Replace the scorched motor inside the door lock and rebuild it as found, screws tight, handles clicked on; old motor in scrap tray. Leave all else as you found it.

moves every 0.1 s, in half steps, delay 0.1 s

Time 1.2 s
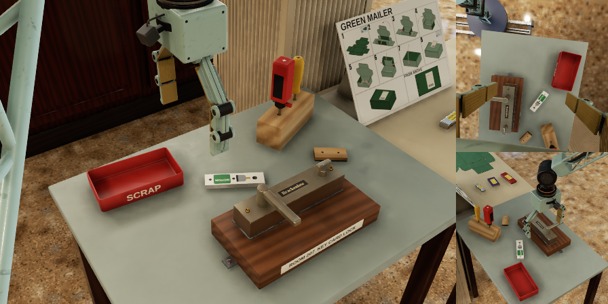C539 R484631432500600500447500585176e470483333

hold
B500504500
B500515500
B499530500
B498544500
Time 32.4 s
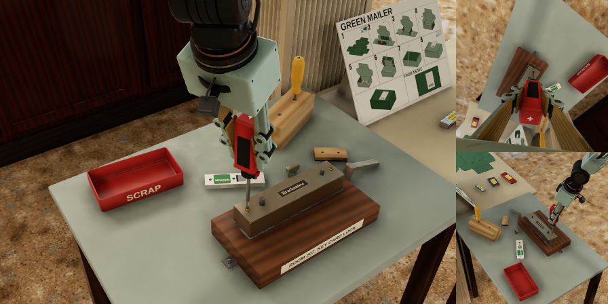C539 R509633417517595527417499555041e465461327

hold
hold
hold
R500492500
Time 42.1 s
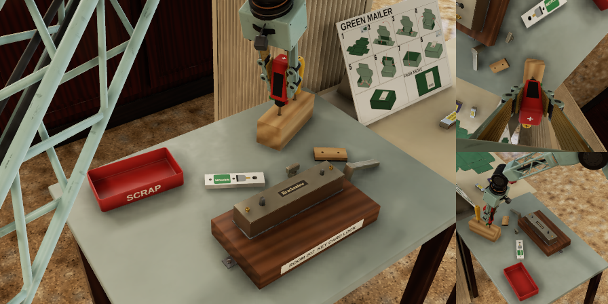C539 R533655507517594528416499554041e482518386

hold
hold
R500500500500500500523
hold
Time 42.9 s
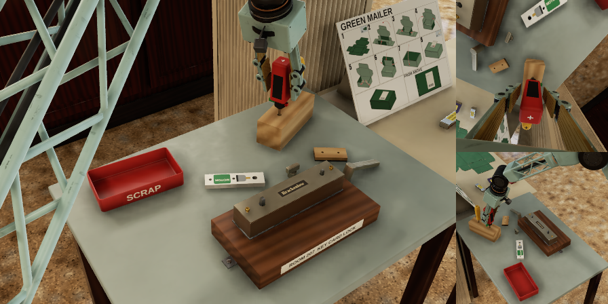C539 R533655507517594528416499554064e482518386

R500496500
R500474500498502501500
R500444500495504503500
R499414498494508506500
R502402499494510506500
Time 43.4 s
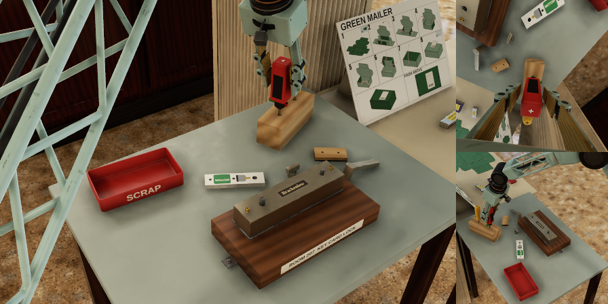C539 R533649507517595527417499556064e481517385

R503396493494510506500
R507398486493508504500
R517418457492508506500
R528444430493510507500
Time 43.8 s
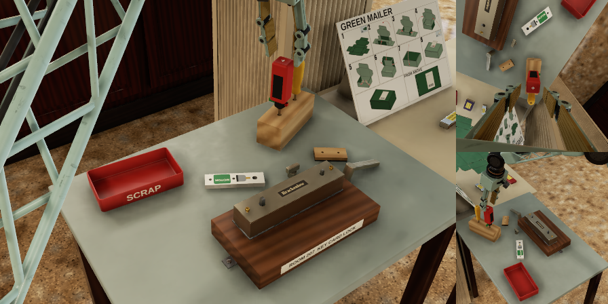C539 R533628506515596522421498561064e481510381

R538472409493510507500
R539490401493510507500
R540502398492510506500
R542502397492510506500
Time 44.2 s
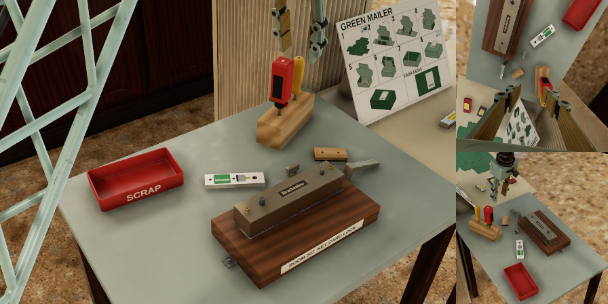C539 R540620489512598518425497567064e484500371

R540500398490510507500
R542502397490510507500
R540506398490510507500
R537514400490510507500
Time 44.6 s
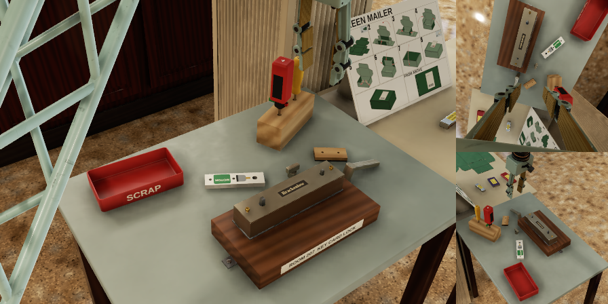C539 R548620467509599513430497572064e489491360

R532542418490510507500
R525574437490510507500
R515598468489510505500
R505606489491510504500
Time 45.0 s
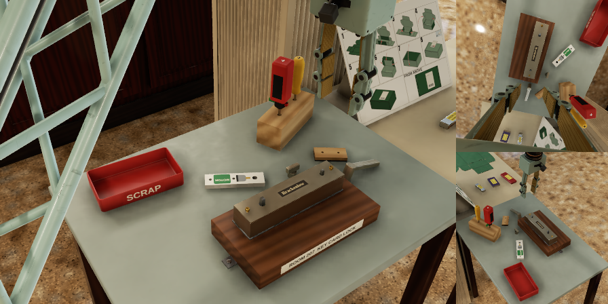C539 R555628450505599509436497577064e495489354

R497606499492508506500
R499606498493508504500
R502600499493508504500
R500588500495508503500
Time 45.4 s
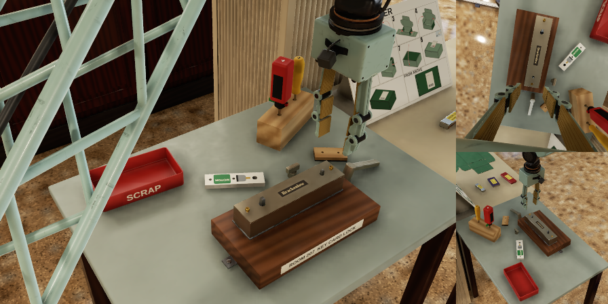C539 R556651448502600502441499581064e501501363

R500564500
R497540499
R497516499
R500504500
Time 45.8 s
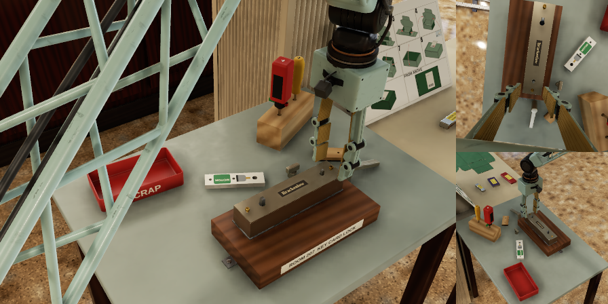C539 R556665448500600499444500583064e505510369

hold
hold
R500500500500500500460
R500500500500500500460
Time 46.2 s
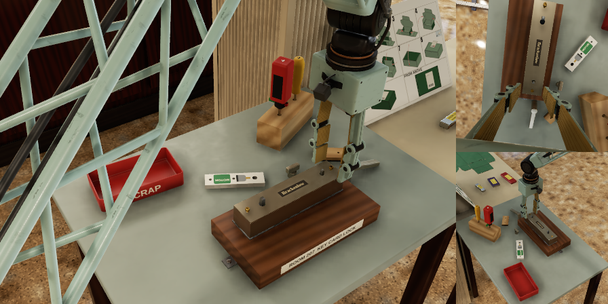C539 R556666448500600500444500583064e505510369

R500500500500500500460
R500500500500500500460
R500500500500500500460
R500500500500500500472
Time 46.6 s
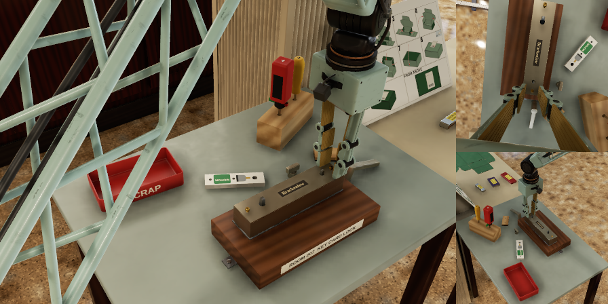C539 R556666448500600500444500583028e505510369

hold
hold
hold
hold
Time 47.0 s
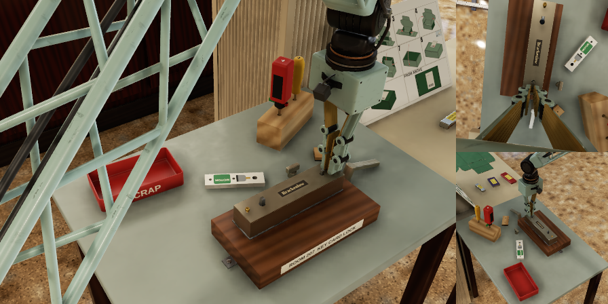C539 R555666448500600500444500583007e505510369

R500496500
R500494500
R500494500
R500496500
R500492500
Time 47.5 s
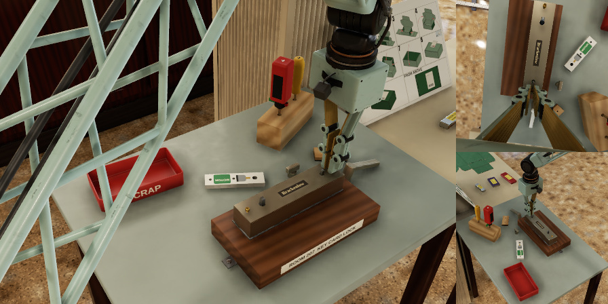C539 R556665448500600500444500583007e505510369

R500486500
R500484500
R502484506
R512480533
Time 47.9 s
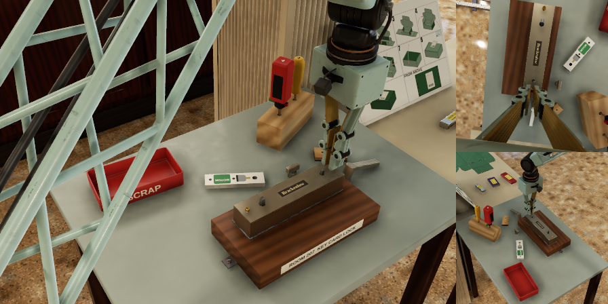C539 R556663448500600500444500583007e504508368

R524478564
R532488587
R534498597
R537502601
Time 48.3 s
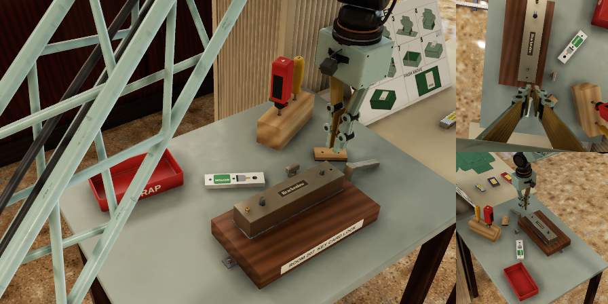C539 R560658460499600499444501583007e506516373

R536508599
R533528591
R529554579
R520580551
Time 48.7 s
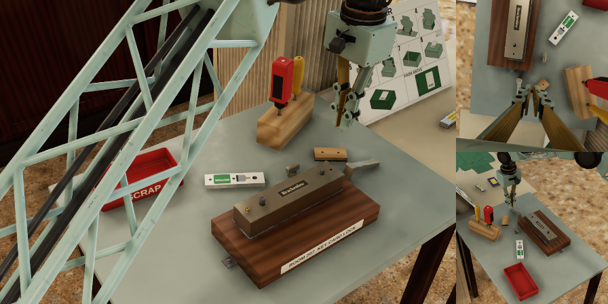C539 R567660480499600498444501583007e510539385

R510592525
R504582509
R501562502
R500532500
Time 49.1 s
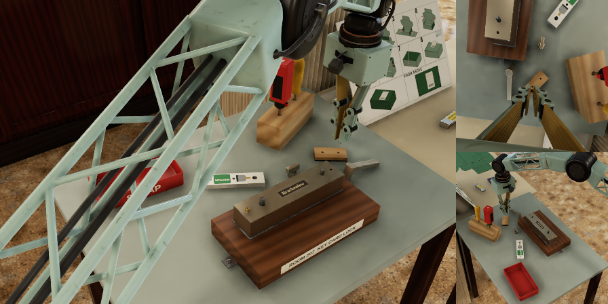C539 R569677487499600499444501583007e513556391

R499512498
R500502500
hold
hold
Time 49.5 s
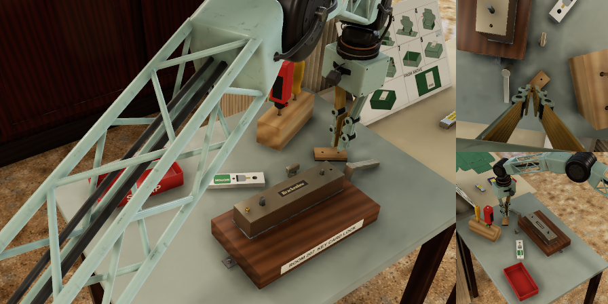C539 R569681487500600500444500583007e513556391

hold
hold
R498502501
R497502499
R497504499
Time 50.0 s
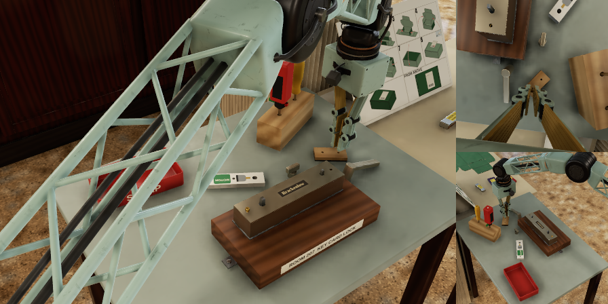C539 R569681487500600500444500583007e513557391

R500504500
R500508500
R500512500
R500512500
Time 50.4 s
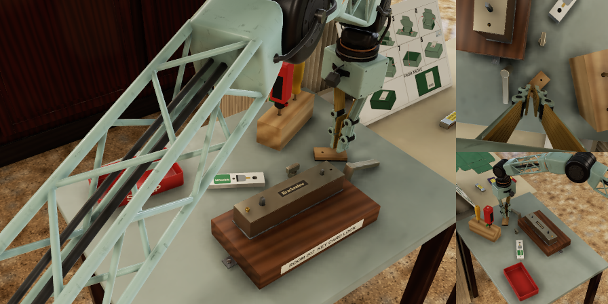C539 R569683487500600500444500583007e513557391

R500512500
hold
hold
hold
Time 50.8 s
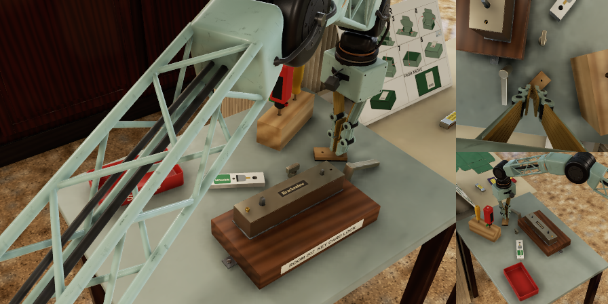C539 R569685487500600500444500583007e513558392

hold
R500500500500500500514
hold
hold
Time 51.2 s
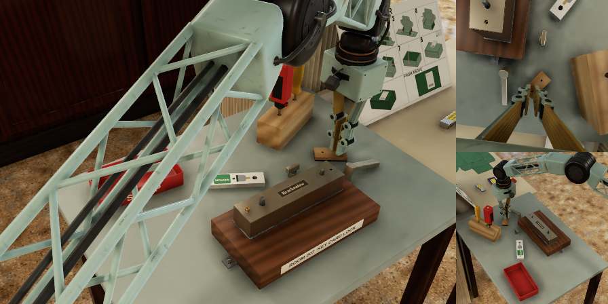C539 R569684487500600500444500583014e513558392

hold
hold
R500490500
R500472500
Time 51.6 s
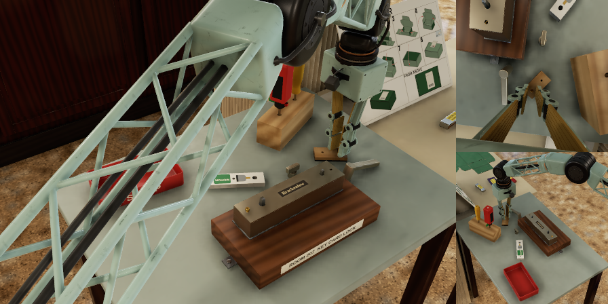C539 R569684487500600500444500583022e513558392

R500440500
R499414498
R492398488
R482402476
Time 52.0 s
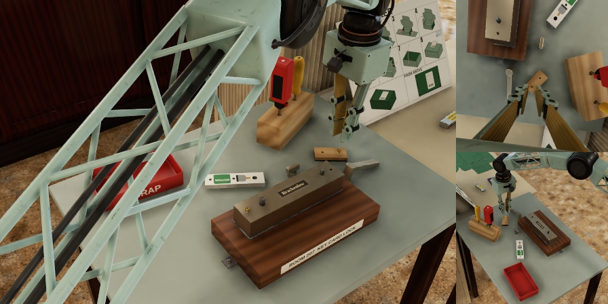C539 R569671486500600500444500583022e512551390

R463430455
R446458438
R435482426
R432492421
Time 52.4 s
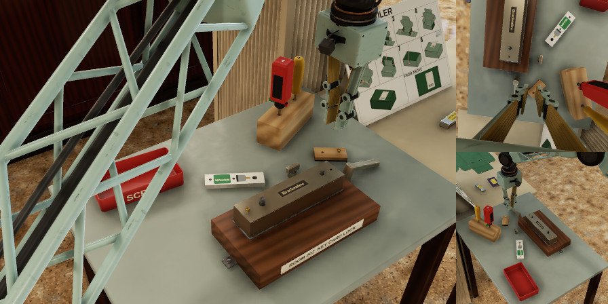C539 R560658476501600501444499583022e506530382

R428498418
R427500417
R426500415
R430500417
